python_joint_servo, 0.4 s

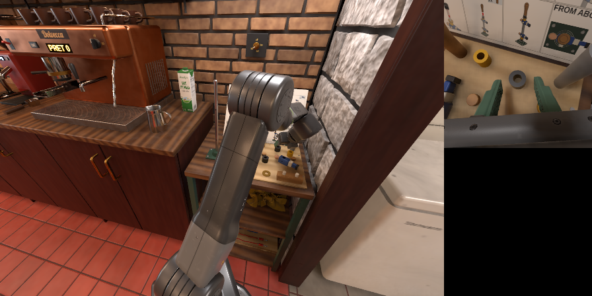R joints 56 41 65 37 50 -64, 477 -523 57, 63 -11 -77, -17 -98 0, 45. Torso joints 281. Base. Camera -86 -30 530, 77 -25 -59, -31 -95 0
arm.servo_j([0.971, 0.709, 1.134, 0.638, 0.875, -1.110])
arm.gripper.move(0.045)
torso.move(0.281)
base.move(0.000, 0.000, 0.000)

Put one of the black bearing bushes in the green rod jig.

arm.servo_j([0.956, 0.749, 1.131, 0.651, 0.837, -1.122])
